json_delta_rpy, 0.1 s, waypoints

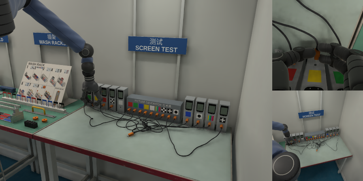R 698 -468 38, 10 -6 -99, 48 88 0, 5, tips 0 -16 158, 15 9 159, -15 13 159. Base. Camera -601 -589 543, 95 -12 -30, -12 -99 2

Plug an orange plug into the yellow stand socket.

{"arm": {"position": {"x": 3.4, "y": -3.3, "z": -0.7}, "grip": 0.00, "thumb": {"thumb_x": 0.0, "thumb_y": 17.6, "thumb_z": -11.9}, "index": {"index_x": 0.0, "index_y": -13.7, "index_z": -8.1}, "middle": {"middle_x": 0.0, "middle_y": -15.7, "middle_z": -8.3}}, "base": {"forward": 0.0, "left": -0.1, "turn_left": 0.0}}
